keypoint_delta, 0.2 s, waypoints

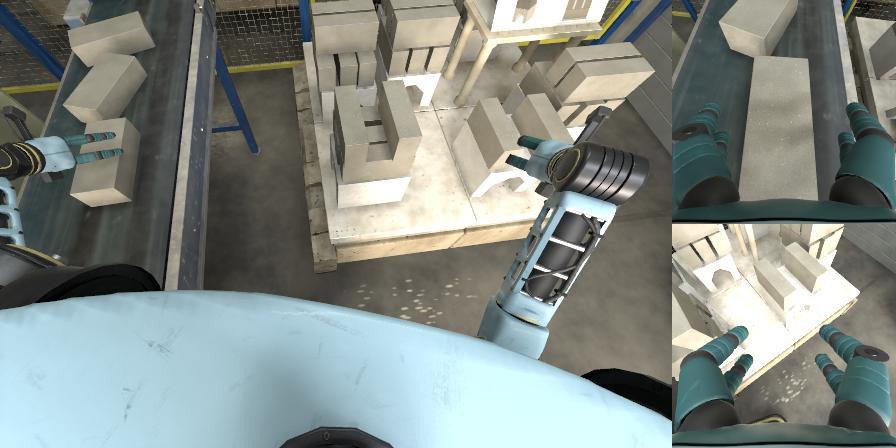R 401 445 334, 34 70 62, 88 0 -48, 73, tips 18 -45 131, 19 45 131, -19 45 131, -19 -45 131. L -585 518 418, -8 70 71, 98 -7 18, 112, tips 19 71 128, 19 -72 128, -19 -72 128, -19 72 128. Base. Head 12 66. Camera 958, 0 91 41, 100 0 0

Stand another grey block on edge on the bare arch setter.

R500500500496500502504500498t500500500i500501500m500501500r500500500 L500502503500503498500502498t500497502i500504503m500505503r500495503 B500500500
